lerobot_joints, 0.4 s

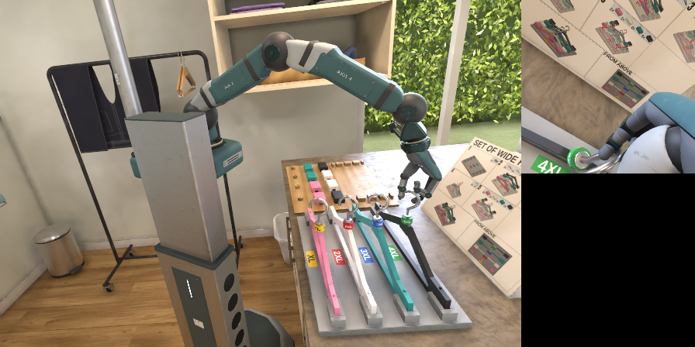R joints 87 54 67 44 -14, 101 -638 203, -17 37 -92, 24 -89 -40, 10, tips 15 29 124, 16 64 125, 6 44 74. Torso joints 852. Base. Camera -671 -659 603, 78 48 -39, 48 -87 -10
{"j1.pos": 86.9, "j2.pos": 54.2, "j3.pos": 67.4, "j4.pos": 44.5, "j5.pos": -13.9, "grip.pos": 10, "thumb_x.pos": 14.6, "thumb_y.pos": 28.9, "thumb_z.pos": 124.0, "index_x.pos": 15.9, "index_y.pos": 64.3, "index_z.pos": 124.8, "middle_x.pos": 6.4, "middle_y.pos": 43.5, "middle_z.pos": 74.1, "t1.pos": 852.2, "forward.pos": 0.0, "left.pos": 0.0, "turn_left.pos": 0.0}

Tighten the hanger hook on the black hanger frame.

{"j1.pos": 88.5, "j2.pos": 53.0, "j3.pos": 70.1, "j4.pos": 42.9, "j5.pos": 13.2, "grip.pos": 5, "thumb_x.pos": 15.6, "thumb_y.pos": 32.7, "thumb_z.pos": 123.6, "index_x.pos": 15.0, "index_y.pos": 61.7, "index_z.pos": 124.4, "middle_x.pos": 6.5, "middle_y.pos": 43.6, "middle_z.pos": 68.9, "t1.pos": 852.2, "forward.pos": 0.0, "left.pos": 0.0, "turn_left.pos": 0.0}
